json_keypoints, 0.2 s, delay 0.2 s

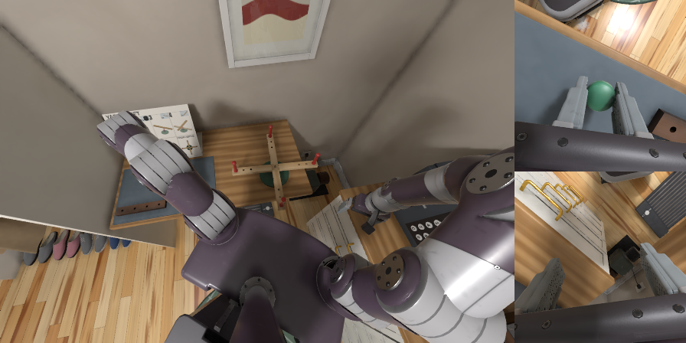R 325 -228 245, -1 1 -100, 0 100 1, 94. L 132 478 70, -17 -19 -97, -77 64 1, 32. Base. Camera 33 30 880, 43 20 -88, 42 -91 -1
{"right": {"points": [326.0, -229.0, 364.8, 325.1, -284.7, 244.2, 324.9, -170.7, 245.4]}, "left": {"points": [152.3, 500.6, 185.9, 111.9, 494.6, 70.1, 152.1, 461.1, 69.6]}, "base": [0.0, 0.0, 0.000]}

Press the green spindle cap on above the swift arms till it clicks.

{"right": {"points": [326.6, -229.2, 364.6, 325.7, -284.8, 243.9, 325.5, -170.8, 245.3]}, "left": {"points": [219.6, 441.7, 221.4, 178.5, 426.2, 107.8, 211.3, 399.1, 107.6]}}
